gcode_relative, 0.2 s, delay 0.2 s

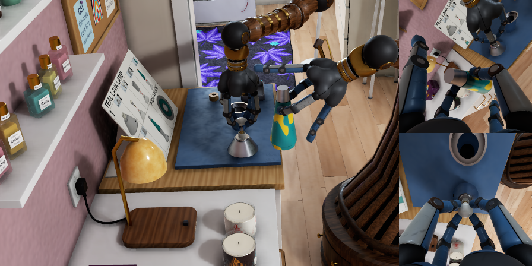R 636 117 131, 0 0 -100, -64 77 0, 35, tips 0 -27 180, 27 0 181, 0 27 181, -27 0 181. L 552 336 287, 73 -38 -57, -46 -89 0, 37, tips 0 26 178, 123 0 175, 0 -30 178, -123 0 175. Base. Camera 887 1554 993, -7 -85 -53, -98 14 -10

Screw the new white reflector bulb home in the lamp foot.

T1 G91 G1 X-0.3 Y0.0 Z-3.3 A0.0 B0.0 C-0.5 S17.7
T1 M100 (thumb) 0.0 2.1 -1.1
T1 M100 (index) -2.8 0.3 -1.7
T1 M100 (middle) 0.0 -2.7 -1.8
T1 M100 (ring) 2.7 -0.1 -1.7
T2 G91 G1 X-0.3 Y0.0 Z0.2 A0.0 B0.0 C0.0 S22.0
